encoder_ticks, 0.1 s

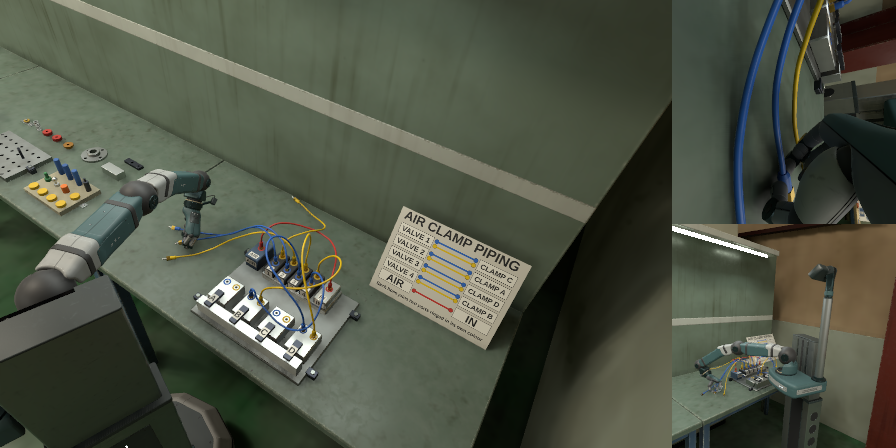R joints 50 84 41 102 134, 395 -378 0, 14 51 -85, -97 26 0, 2, tips 18 33 106, 19 55 108, 7 43 66. Torso joints 700. Base. Camera -699 -116 1156, 54 -48 -70, -60 -80 9
2616,3008,2513,3207,3574,2,18,33,106,19,55,108,7,43,66,700,0,0,2048

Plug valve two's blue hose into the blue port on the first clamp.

2617,3010,2512,3207,3573,3,18,31,106,19,57,108,7,43,68,700,0,0,2048
